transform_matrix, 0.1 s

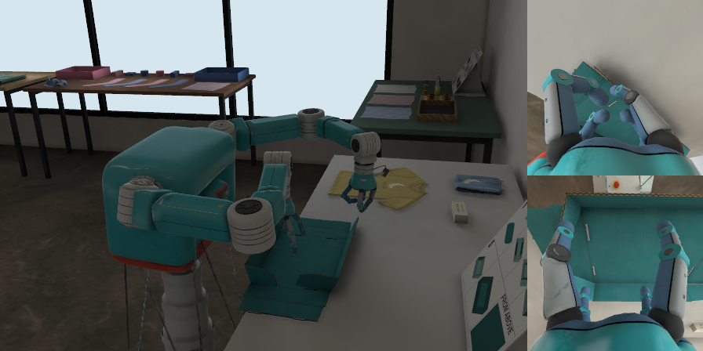R 341 -62 111, 0 0 -100, 71 71 0, 126, tips 0 -73 123, 73 0 123, 0 72 123, -72 0 123. L 523 237 82, -4 1 -100, 100 0 -4, 6, tips 0 0 123, 19 0 91, 0 -19 91, -19 0 91. Base. Camera 689 -1294 781, -28 89 -35, 96 28 -4
right matrix: -0.708 0.706 0.000 0.341 0.706 0.708 0.004 -0.062 0.003 0.003 -1.000 0.111; gripper: 0.126; thumb: 0.000 -0.073 0.123; index: 0.073 0.000 0.123; middle: 0.000 0.072 0.123; ring: -0.072 0.000 0.123
left matrix: -0.001 0.999 -0.039 0.523 1.000 0.002 0.009 0.237 0.009 -0.039 -0.999 0.082; gripper: 0.006; thumb: 0.000 0.000 0.123; index: 0.019 0.000 0.091; middle: 0.000 -0.019 0.091; ring: -0.019 0.000 0.091
base: 0.000 0.000 0.000

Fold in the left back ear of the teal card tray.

right matrix: -0.708 0.706 0.000 0.341 0.706 0.708 0.004 -0.058 0.003 0.003 -1.000 0.105; ring: -0.073 0.000 0.123
left matrix: -0.001 0.999 -0.039 0.524 1.000 0.002 0.009 0.237 0.009 -0.039 -0.999 0.079; ring: -0.019 0.000 0.092
